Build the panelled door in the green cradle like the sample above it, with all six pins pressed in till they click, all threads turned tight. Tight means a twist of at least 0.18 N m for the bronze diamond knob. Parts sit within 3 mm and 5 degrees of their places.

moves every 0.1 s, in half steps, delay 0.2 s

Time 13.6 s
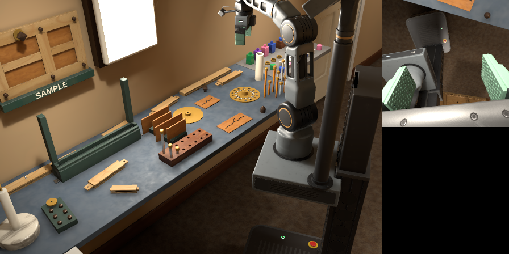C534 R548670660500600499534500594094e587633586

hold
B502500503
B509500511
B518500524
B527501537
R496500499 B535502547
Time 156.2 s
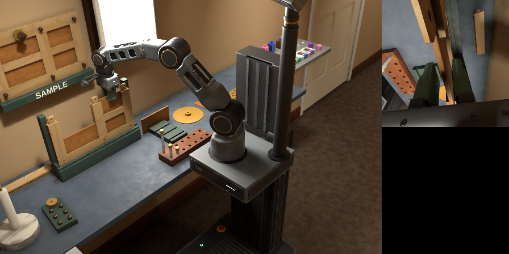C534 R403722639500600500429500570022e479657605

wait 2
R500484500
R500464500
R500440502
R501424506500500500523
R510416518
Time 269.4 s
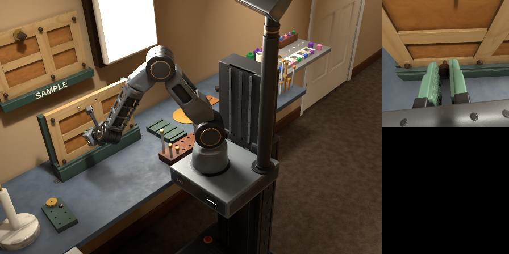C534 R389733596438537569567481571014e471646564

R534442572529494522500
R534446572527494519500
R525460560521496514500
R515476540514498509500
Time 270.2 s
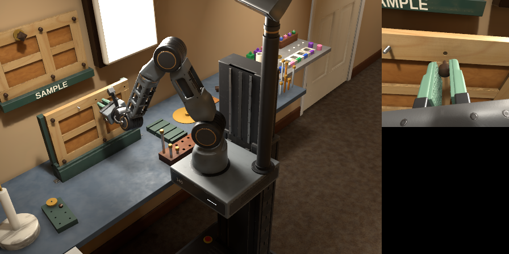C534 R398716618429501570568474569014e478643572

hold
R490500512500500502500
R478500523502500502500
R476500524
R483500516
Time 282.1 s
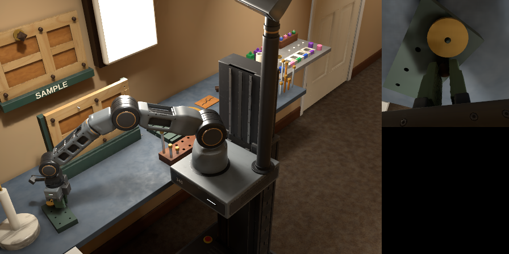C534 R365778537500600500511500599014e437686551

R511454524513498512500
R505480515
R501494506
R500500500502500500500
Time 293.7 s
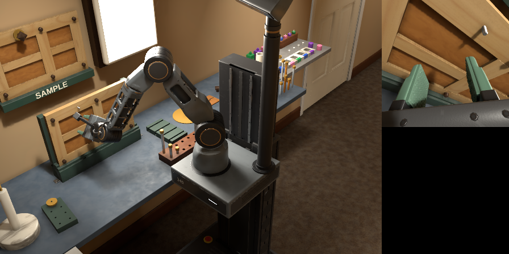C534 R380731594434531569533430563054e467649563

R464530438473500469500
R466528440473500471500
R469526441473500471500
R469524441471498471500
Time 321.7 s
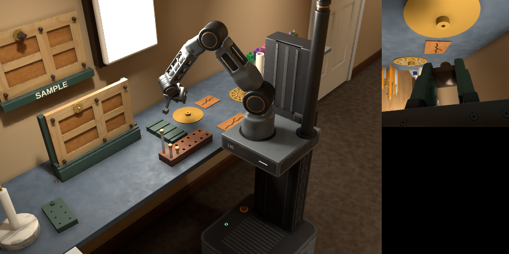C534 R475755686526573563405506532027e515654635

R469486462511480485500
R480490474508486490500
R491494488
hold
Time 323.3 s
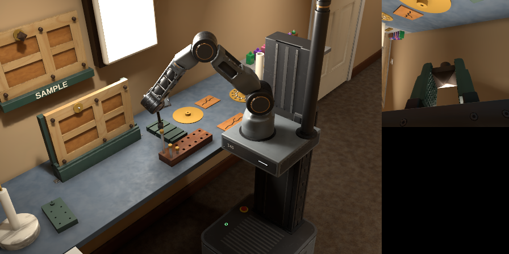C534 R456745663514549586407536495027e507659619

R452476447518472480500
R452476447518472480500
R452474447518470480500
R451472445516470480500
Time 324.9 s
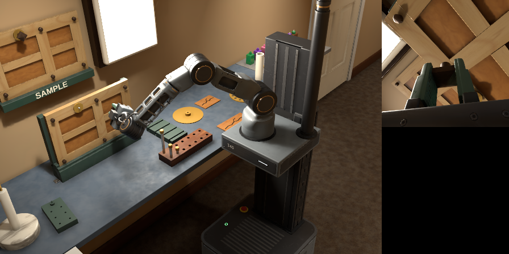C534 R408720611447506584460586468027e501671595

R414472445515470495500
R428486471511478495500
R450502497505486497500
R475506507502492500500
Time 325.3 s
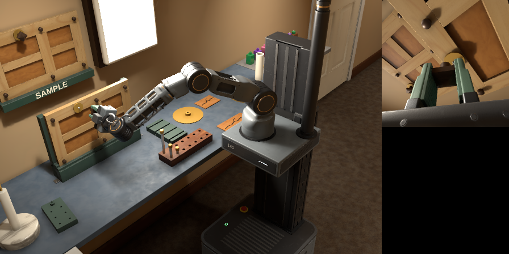C534 R392714600432501574470591471027e498677593

R491502506
hold
hold
hold
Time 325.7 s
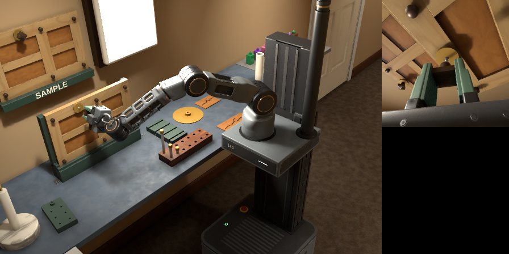C534 R387715601429500570472592471027e495680593

hold
hold
hold
hold
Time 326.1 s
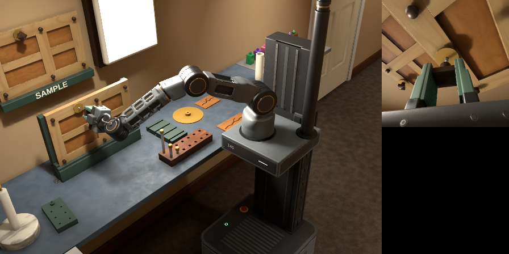C534 R387715601429500570472591471027e495680593

hold
hold
hold
R481496506
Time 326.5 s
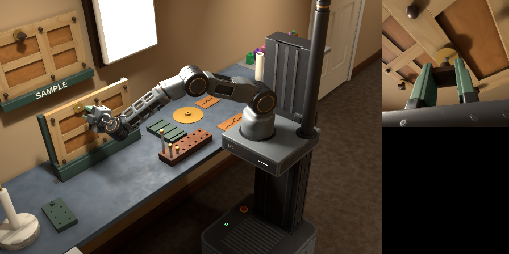C534 R387715601429500570472591471027e495680593

R464492514
R467496517
R482498512
R490498508
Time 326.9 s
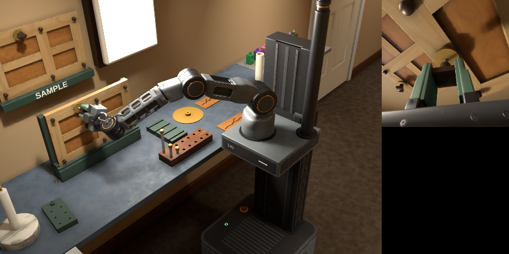C534 R383714603429501571472591471027e494684594

R492498510
R493500508
hold
hold
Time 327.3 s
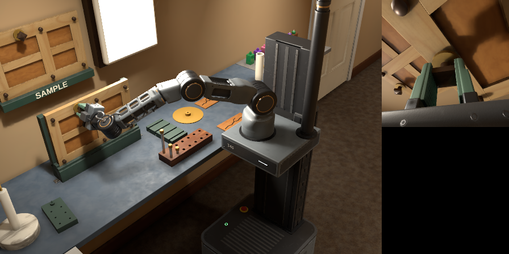C534 R380714605429500571472591471027e492686595

hold
R498500502470500529500
R498500502439500560500
R498500502426500573500
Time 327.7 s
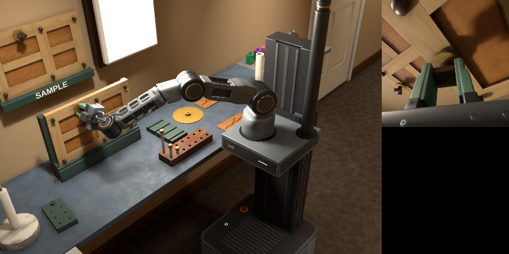C534 R380714605429500571465586464027e492686595

R498498502424500574500
R498498502424500576500
R498498502426500575500
R499498504424500576500
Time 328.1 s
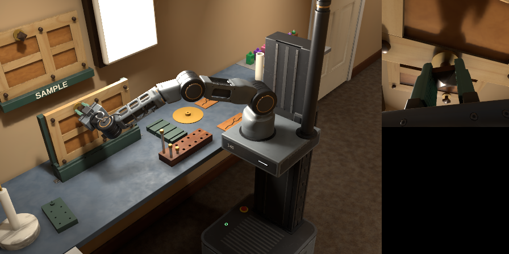C534 R380714605429500571434536434027e492686595

R499498504424500576500
R499498504424500576500
R499498504424500576500
R499498504424500576500
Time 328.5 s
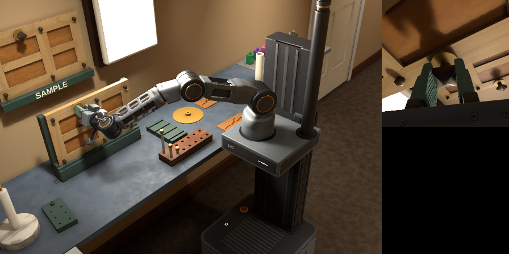C534 R380714605429500570438453438027e492687595

R499498504424500576500
R499498504424500576500
R499498504424500576500
R499498506424500576500
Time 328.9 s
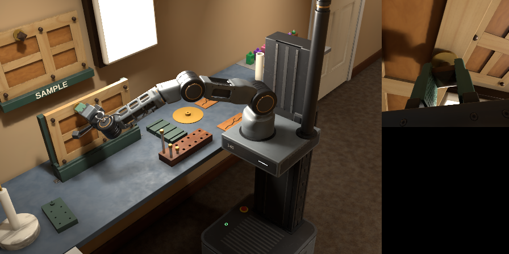C534 R380714605429500570479405479027e492687595

R499500506424500576500
R499500506426500575500
R499500506424502576500
R499500506422500576500
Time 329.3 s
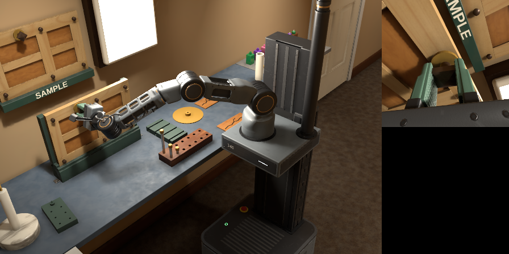C534 R380714605429499570532411532027e492687595

R499500504424500574500
R499502504426502573500
R499502504424502574500
R499502504424500574500
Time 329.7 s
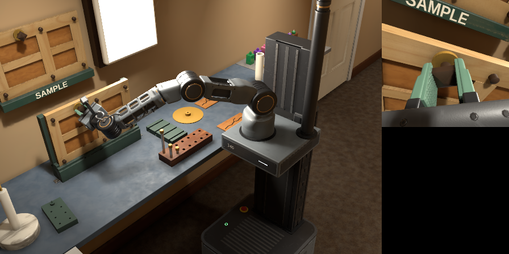C534 R380714605429499570567468567027e492687595

R499502504427502571500
R499502504454502545500
hold
hold
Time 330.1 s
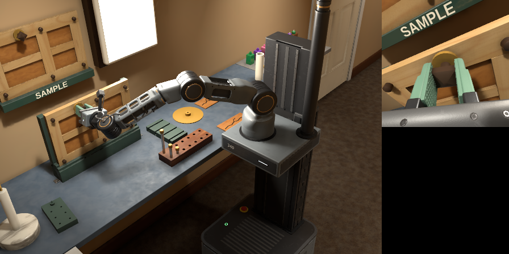C534 R380714605429500571567533567027e492687595

hold
R499502504500502500519
hold
hold
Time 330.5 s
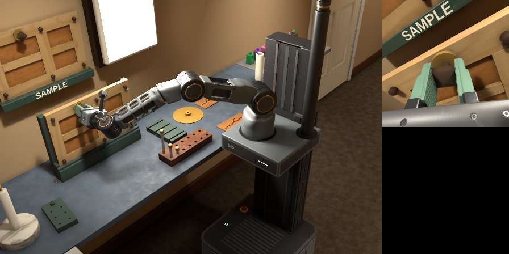C534 R380714605429500571566534567027e492687595

hold
hold
hold
R500500500517500484500
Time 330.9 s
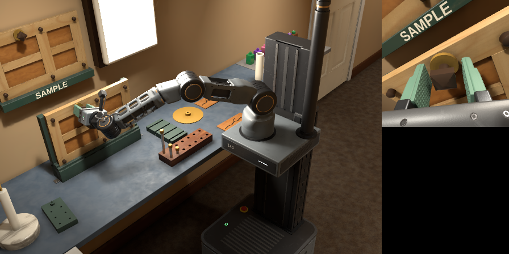C534 R380714606430500571567534566046e492687595

R500500500549500452500
R500500500572500427500
R500500500579500421500
R500500500581500421500
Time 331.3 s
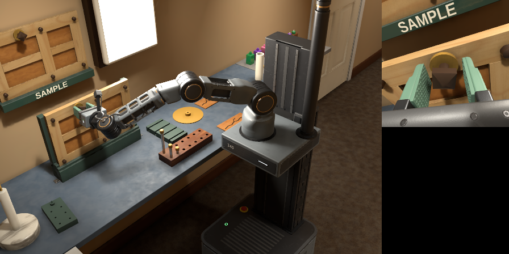C534 R380714606430499571571502570046e492687595

R500500500581500421500
R500500500581500419500
R500500500581502419500
R500500500581502421500
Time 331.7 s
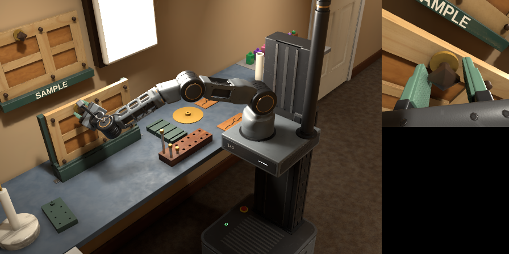C534 R380714605429499571549428549046e492687595

R500500498583500419500
R500498498581500421500
R500500500581500421500
R500502500581500421500
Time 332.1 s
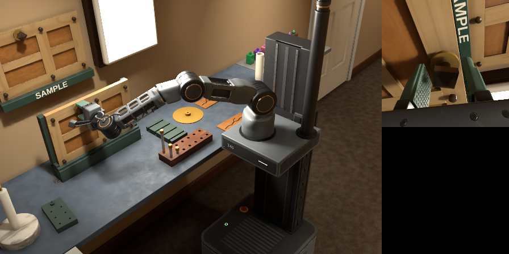C534 R380714605429500571495400494046e492687595

R500500500583500419500
R500498500581500419500
R500500500579500421500
R500500500581500421500
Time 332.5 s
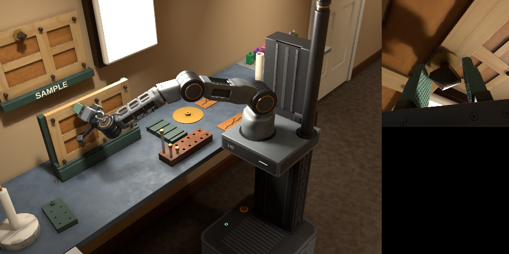C534 R380714605429500570440448439046e492687595

R500500500583500420500
R500500500581502421500
R500500500581502421500
R500500500581500419500
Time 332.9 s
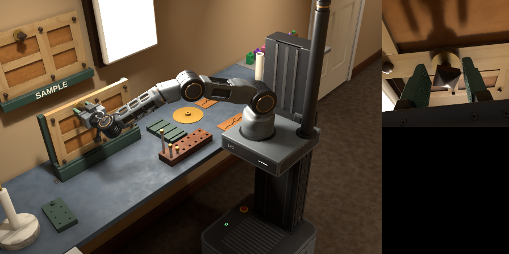C534 R380714605429500571432528432046e492687595

R502500500581500419500
R500500500562500437500
R500500500532500468500
hold
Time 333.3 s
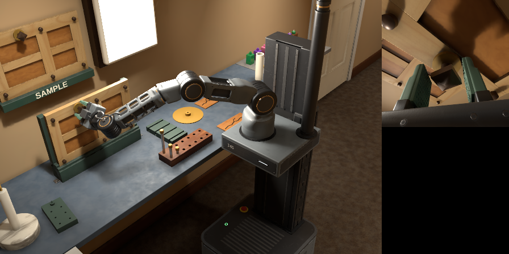C534 R380714605429500571462584461046e492687595

hold
R500500500500500500460
R500500500500500500460
R500500500500500500460
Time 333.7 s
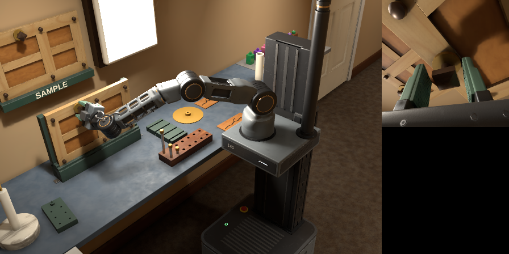C534 R380714605429500571469590468046e492687595

hold
R500500500500500500463
hold
hold
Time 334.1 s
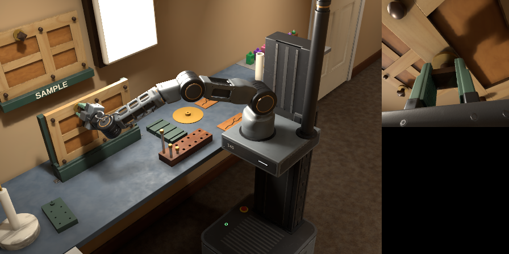C534 R380714605429500571469590468027e492687595

hold
R500498500481500518500
R500498500451500549500
R500498500429500571500
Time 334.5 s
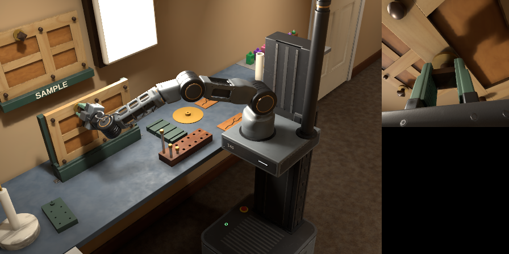C534 R380714605429500571468589467027e492687595

R500498500421500579500
R500498500419500581500
R500498500419500581500
R500498500421500581500
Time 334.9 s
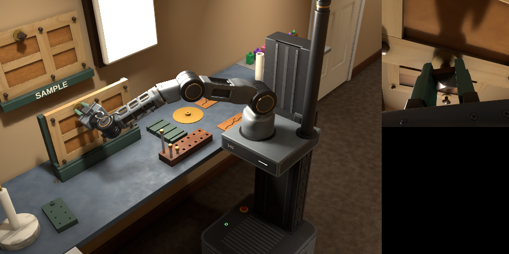C534 R380714605429501571432525431027e492687595

R502498502421500581500
R502498502419500581500
R500498502419500579500
R500498500419500579500
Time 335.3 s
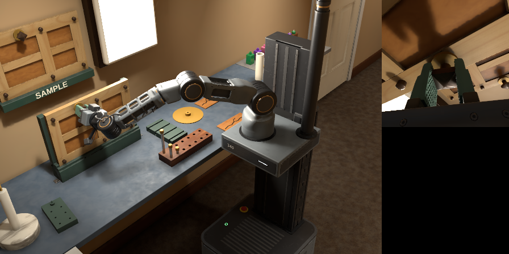C534 R380714605429500570441446440027e492687595

R500498500417500581500
R500498502419500581500
R500500502419500581500
R502500502419502579500
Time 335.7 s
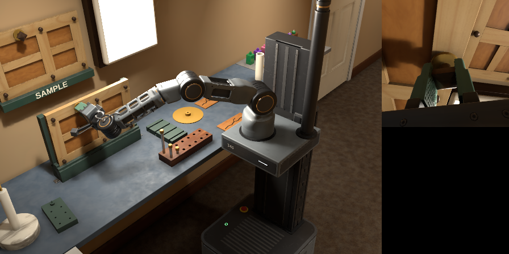C534 R380714605429500570482403482027e492687595

R502500502419502579500
R500502502419500579500
R500502502417500581500
R500502502417500580500
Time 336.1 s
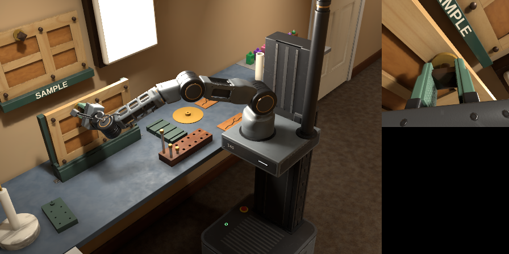C534 R380713605429499570545422544027e492687595

R500502502417500580500
R500502502419500577500
R500504500417500580500
R500504500436500561500
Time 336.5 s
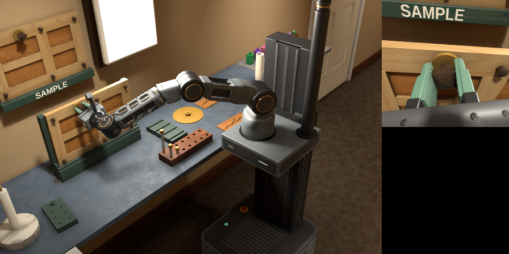C534 R380713605429499570570484570027e492687595

R500502500466500532500
R500502502
hold
hold
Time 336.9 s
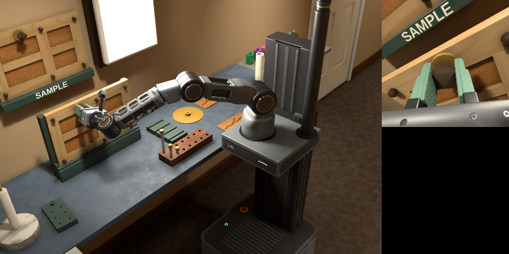C534 R380713605429499571566535566027e492687595

R500502500500502498519
hold
hold
hold
hold
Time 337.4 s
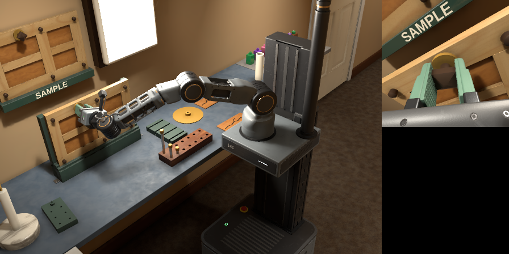C534 R380714605430500571566535566032e491688595

hold
R500500500519500482500
R500500500551500450500
R500500500573500429500
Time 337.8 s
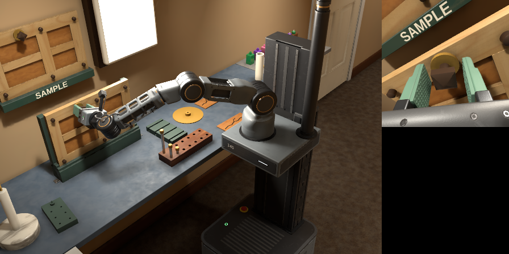C534 R380714606430500571567535566046e491688595

R500500500579500421500
R500500500581500419500
R500498500581500419500
R500500500581500421500
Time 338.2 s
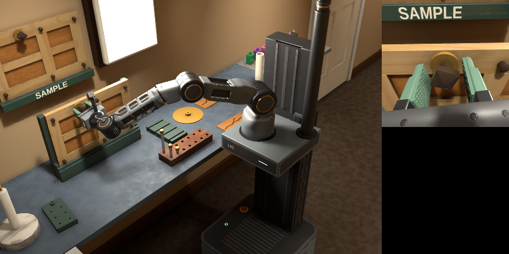C534 R380714606430500571568472567046e491688595

R500500500581500421500
R500500500581500421500
R500500500579500421500
R500500500581500421500
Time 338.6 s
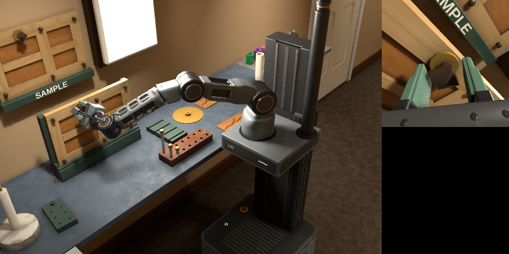C534 R380714606429499571524406523046e492687595

R500500500581500421500
R500500500581502419500
R500500500581502421500
R500502500581500421500
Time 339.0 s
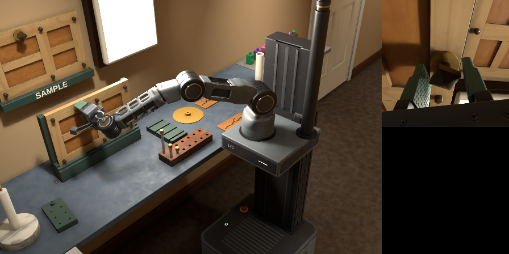C534 R380714606429499570473408472046e492687596

R500500500581500421500
R500500500581500421500
R500500500583500419500
R500500500579500421500
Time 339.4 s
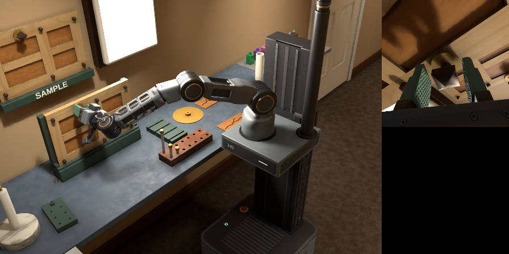C534 R380714606429500570432476431046e492687595

R500500500581500419500
R500500500581500419500
R500500500583500420500
R500498500564500439500
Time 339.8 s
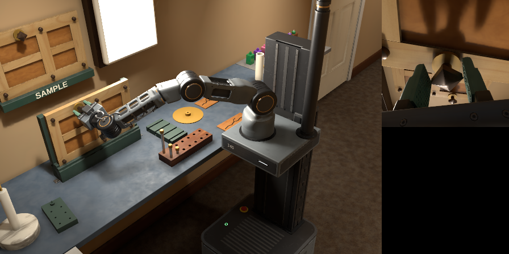C534 R380714606429501570442556441046e492687596

R500500500532500468500
hold
hold
R500500500498500500460
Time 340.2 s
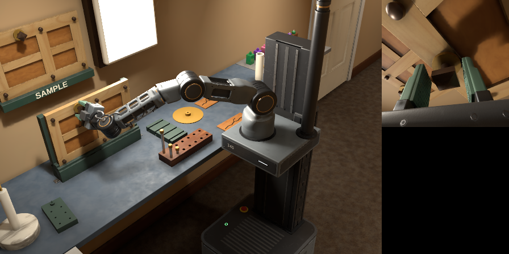C534 R380714606429500570469589468046e492687595

R500500500500500500460
R500500500500500500460
hold
hold
R500500500500500500463
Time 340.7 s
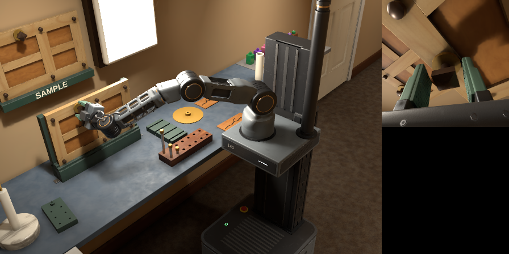C534 R380714606429500570469590468037e492687596

hold
hold
R500498500481500518500
R500498500451500549500
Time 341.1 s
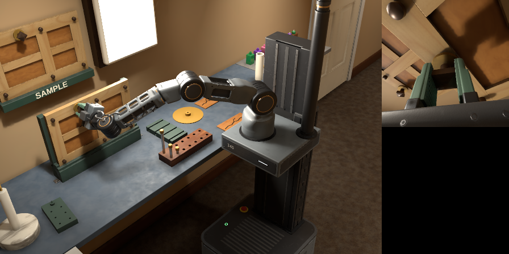C534 R380714606429501571469590468027e492687596

R500498500427500571500
R502498500419500579500
R502498500419500581500
R500498500419502581500
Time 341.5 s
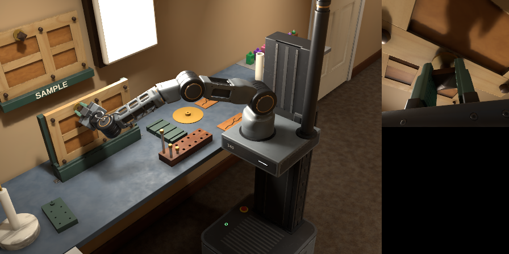C534 R380714606429501570438545436027e492687596

R500498500419502581500
R500498500419500581500
R502498502419500581500
R500498502417500581500
